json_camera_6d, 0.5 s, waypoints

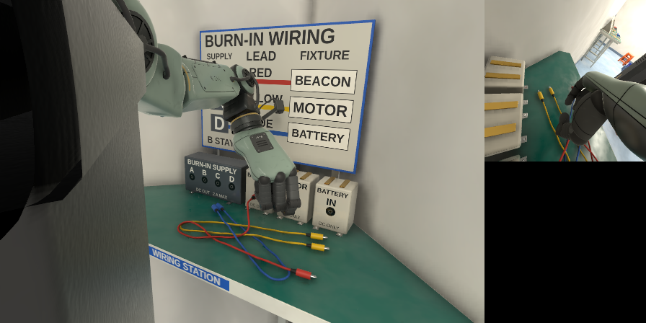R 71 94 609, 10 91 40, 39 33 -86, 10, tips 22 36 128, 23 77 130, 8 52 89, -14 48 79. Base. Camera 327, 2 -96 -28
{"arm": {"position": [0.071, 0.094, 0.609], "rotation": [0.916, -0.244, 0.318, 0.387, 0.331, -0.860], "gripper": 0.010, "thumb": [0.022, 0.036, 0.128], "index": [0.023, 0.077, 0.130], "middle": [0.008, 0.052, 0.089], "ring": [-0.014, 0.048, 0.079]}, "base": [0.000, 0.000, 0.000]}

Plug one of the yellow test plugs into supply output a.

{"arm": {"position": [0.120, 0.135, 0.578], "rotation": [0.987, -0.158, -0.025, 0.021, 0.283, -0.959], "gripper": 0.010, "thumb": [0.022, 0.036, 0.128], "index": [0.023, 0.077, 0.130], "middle": [0.008, 0.052, 0.089], "ring": [-0.014, 0.048, 0.079]}, "base": [0.000, 0.000, 0.000]}
